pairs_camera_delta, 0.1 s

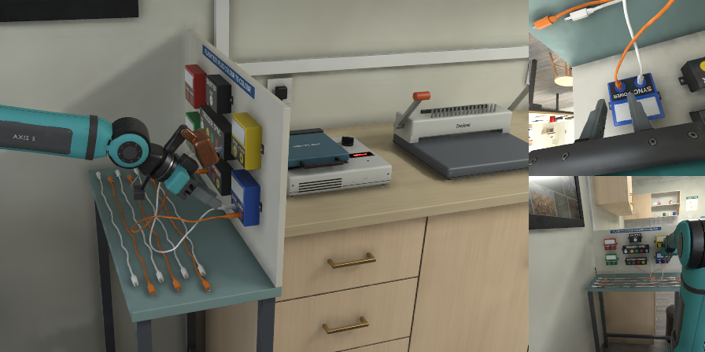R -112 49 1470, 71 52 47, -29 -39 87, 33. Base. Camera 797, 3 -92 -40

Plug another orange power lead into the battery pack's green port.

position x=-23 y=-2 z=-18 rotation rx=-0.4 ry=+9.6 rz=+4.2 | base forward=+0 left=+0 turn_left=+0.0
